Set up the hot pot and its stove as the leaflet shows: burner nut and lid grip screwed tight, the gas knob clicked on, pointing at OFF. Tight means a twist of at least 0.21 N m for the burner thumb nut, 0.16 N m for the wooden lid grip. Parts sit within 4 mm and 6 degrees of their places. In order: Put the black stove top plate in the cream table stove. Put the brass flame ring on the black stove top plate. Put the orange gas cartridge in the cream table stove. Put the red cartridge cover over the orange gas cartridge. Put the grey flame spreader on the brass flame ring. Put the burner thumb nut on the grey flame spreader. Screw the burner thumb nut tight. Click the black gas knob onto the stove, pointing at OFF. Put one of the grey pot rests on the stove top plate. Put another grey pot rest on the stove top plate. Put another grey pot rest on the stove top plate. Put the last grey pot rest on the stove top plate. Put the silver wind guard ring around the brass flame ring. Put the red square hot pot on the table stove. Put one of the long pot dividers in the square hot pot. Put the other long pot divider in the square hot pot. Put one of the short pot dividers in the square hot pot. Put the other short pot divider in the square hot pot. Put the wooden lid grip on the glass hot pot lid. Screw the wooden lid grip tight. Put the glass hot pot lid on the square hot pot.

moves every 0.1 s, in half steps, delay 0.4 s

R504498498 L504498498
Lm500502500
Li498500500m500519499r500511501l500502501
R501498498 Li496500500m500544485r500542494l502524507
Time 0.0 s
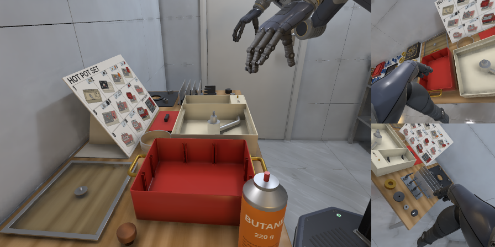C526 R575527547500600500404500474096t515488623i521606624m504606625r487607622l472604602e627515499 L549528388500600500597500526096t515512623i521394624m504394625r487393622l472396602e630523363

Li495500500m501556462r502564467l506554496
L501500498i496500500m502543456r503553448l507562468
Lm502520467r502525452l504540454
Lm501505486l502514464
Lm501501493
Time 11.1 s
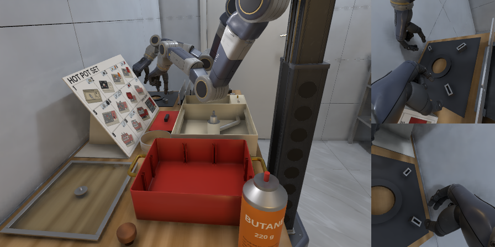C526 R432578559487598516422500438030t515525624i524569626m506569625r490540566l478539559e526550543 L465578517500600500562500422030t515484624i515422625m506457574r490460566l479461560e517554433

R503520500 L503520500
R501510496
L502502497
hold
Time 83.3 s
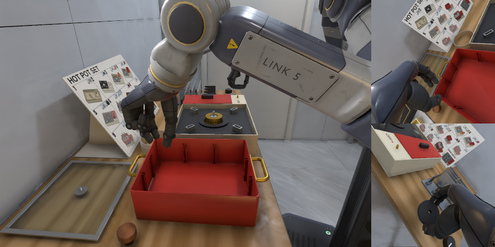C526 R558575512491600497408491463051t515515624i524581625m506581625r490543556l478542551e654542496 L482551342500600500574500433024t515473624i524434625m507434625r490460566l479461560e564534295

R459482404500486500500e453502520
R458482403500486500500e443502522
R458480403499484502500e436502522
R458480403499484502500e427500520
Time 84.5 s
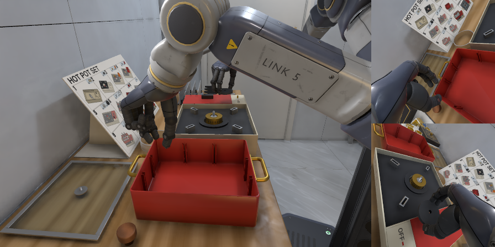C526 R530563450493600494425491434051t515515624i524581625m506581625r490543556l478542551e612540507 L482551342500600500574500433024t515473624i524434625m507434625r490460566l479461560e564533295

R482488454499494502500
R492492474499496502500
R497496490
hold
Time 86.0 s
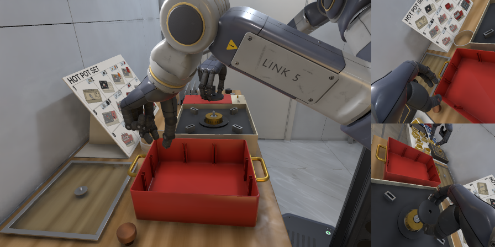C526 R518558425494600493434490425050t515515624i524581625m506581625r490543556l478542551e589536502 L482551341500600500574500433024t515473624i524434625m507434625r490460566l479461560e564534295

R499506502500500503500t500519497
R499518502
R502530501
R503536500
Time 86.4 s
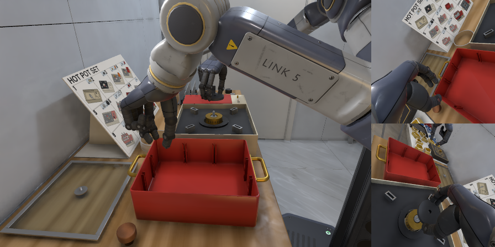C526 R519559425494600493434490425051t517515624i523581625m506580625r490543556l478542551e589536502 L482551341500600500574500433024t515473624i524434625m507434625r490460566l479461560e564534295

R503536502
R503532502
R503526500
R503514500
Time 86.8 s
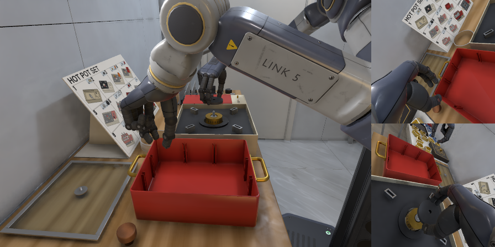C526 R518564425493599493435490425051t516515624i523581625m506580625r490543556l478542551e591539500 L482551341500600500574500433024t515473624i524434625m507434625r490460566l479461560e564534295

Rt500520496i500490499
hold
hold
R503508502
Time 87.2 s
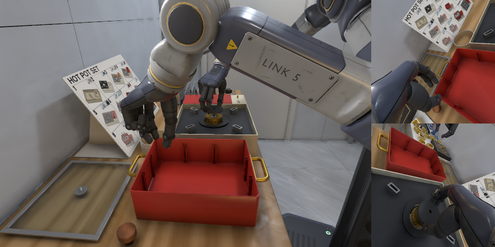C526 R518571425493599493435490425051t516515624i523581625m506580625r490543556l478542551e594542499 L482551341500600500574500433024t515473624i524434625m507434625r490460566l479461560e564534295

R504516501e504500501
R503518500
R502512501
R503506502
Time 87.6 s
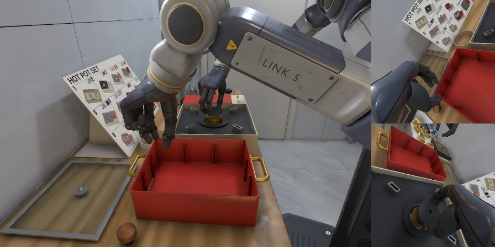C526 R518571425493599493435490425050t515515624i524581625m506581625r490543556l478542551e594543499 L482551341500600500574500433024t515473624i524434625m507434625r490460566l479461560e564534295

hold
hold
Rt501509499i499495500m500495499
Rt500500501i500499500m500499500
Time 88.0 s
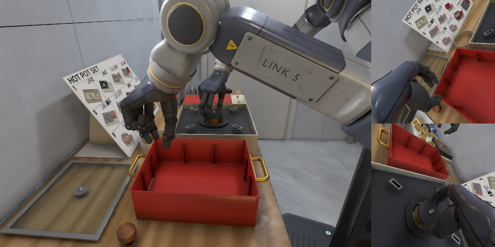C526 R518575425493599493435490425050t515516624i524581625m506581625r490543556l478542551e595543499 L482551341500600500574500433024t515473624i524434625m507434625r490460566l479461560e564534295

Rt500498500i500501500m500501500
Rt500497500i500503500m500503500
Rt500497500i500504500m500504500
R503500500t500492500i500507500m500507500r500499502l500499501
Rt500494500i500504500m500504500r501497503l500500503
Ri500501500m500501500r500498506l500499504
Rr500499504
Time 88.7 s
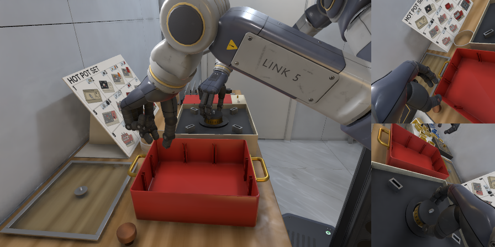C526 R518575425493600493435490425056t515513624i524584626m506584625r490543556l478542551e595543499 L482551341500600500574500433024t515473624i524434625m507434625r490460566l479461560e564534295

Rl501498504
R502486501r500501504
R502464501l501499503
R508452516500502500500t500508500i500493500m500492500r500500504l501500503
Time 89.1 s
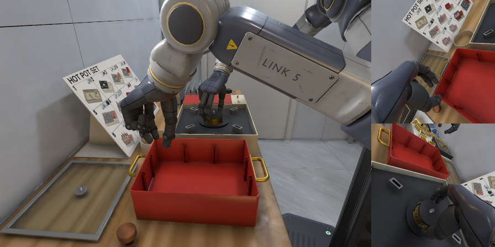C526 R518575425493599493434490425066t515507624i524588626m506588625r490540561l478541555e595543499 L482551341500600500574500433024t515473624i524434625m507434625r490460566l479461560e564534295

R519448542500506500500t500512500i500489500m500488500
R527462570501512498500i500489500m500488500l500500501
R533486590501516498500t500501500i500499500m500499500e567498528
R537502598501518498500t501507499i500497499m500497499r500500499l500500499e580504523
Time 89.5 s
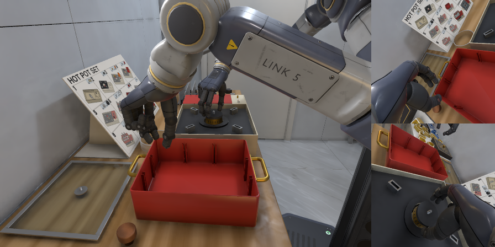C526 R518570425493599493434490425066t515507624i524587626m506587625r490541564l479539558e594541500 L482551341500600500574500433024t515473624i524434625m507434625r490460566l479461560e564534295

R538506599502518497500t500503500i500496500m500498500r500499500l501500500e582506514
R537506600502518497500e578504509
R537506600502518497500t500503500m500498500e576500505
R537506600502518497500t501512498i499494499m500494499r500500498l500500498e572498501
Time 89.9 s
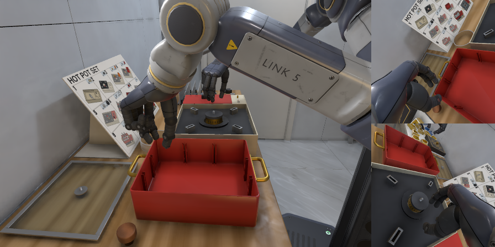C526 R525564445493600495426491434046t515516624i524578626m506577625r490541566l479539560e608541506 L482551342500600500574500433024t515473624i524434625m507434625r490460566l479461560e564534295

R537506600502518497500t500499500i500500499m500499500r500501500l499500500e565496497
R537506600502520497500t500497501i500501500e558496496
R535506599501520496500t499493501m500503501r500500501l500500501e554494495
R536506602501518496500e546492495
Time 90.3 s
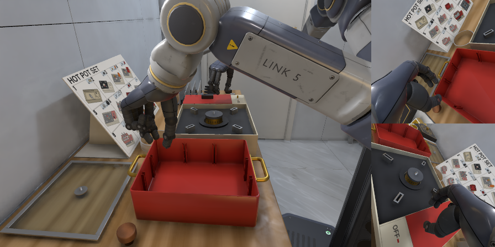C526 R533566467494600497417493445034t515523624i524572625m506573625r490540566l479539559e626541507 L482551341500600500574500433024t515473624i524434625m507434625r490460566l479461560e564533295

R536504602501518498500e541490496
R535504599501518498500
R535506599502518497500
R537506600502518497500
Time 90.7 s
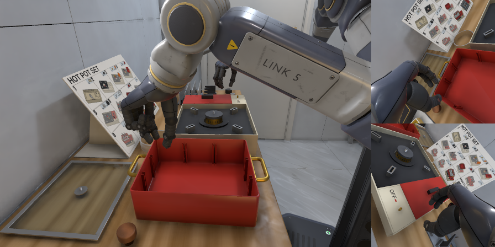C526 R540567487496600498410495456038t515521625i524573625m506573625r490540566l478539560e639540505 L482551342500600500574500433024t515473624i524434625m507434625r490460566l479461560e564533295

R537504600502520497500e519484504
R535508599500520497500e514482508
R535512596500518497500e508486509
R528530579501514498500e504498501
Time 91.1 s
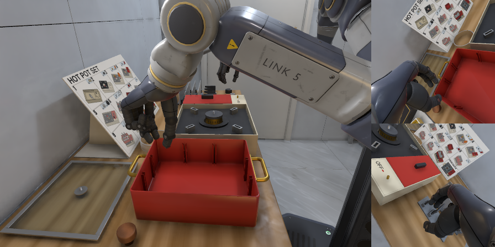C526 R548569510497600500405497469038t515520624i524573625m506573625r490540566l478539560e646539504 L482551342500600500574500433024t515473624i524434625m507434625r490460566l479461560e564534295

R518558546501510498500e498514489
R510566520e495520484
R504550505
R501528498
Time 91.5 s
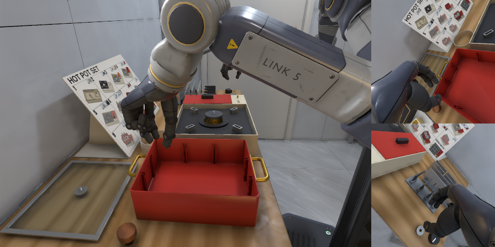C526 R555571532499600500401499483038t515520624i524573625m506573625r490540566l478539560e648536505 L482551342500600500574500433024t515473624i524434625m507434625r490460566l479461560e564534295

hold
hold
hold
hold
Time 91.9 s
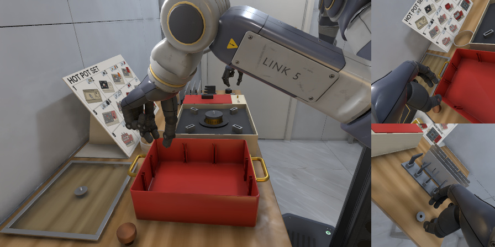C526 R557584536500600500401500486038t515520624i524573625m506573625r490540566l478539560e647540502 L482551342500600500574500433024t515473624i524434625m507434625r490460566l479461560e564533295

hold
R500498497
hold
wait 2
R503516500
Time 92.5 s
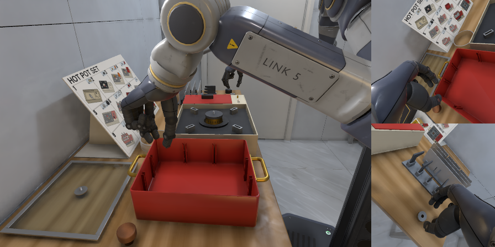C526 R557584536500600500401500486038t515520624i524573625m506573625r490540566l478539560e647540502 L482551342500600500574500433024t515473624i524434625m507434625r490460566l479461560e564533295

R503532500
R502538501
R502538501
R501532498
R501522498
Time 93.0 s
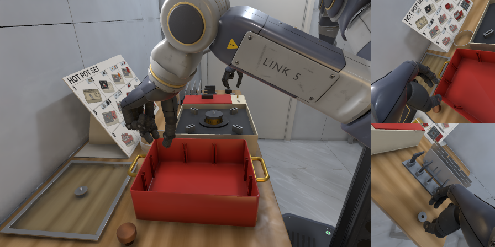C526 R557588536500600500401500486038t515520624i524573625m506573625r490540566l478539560e646541501 L482551342500600500574500433024t515473624i524434625m507434625r490460566l479461560e564533295

R503510500
R503502500
hold
Rt500505500i500496500m500496500
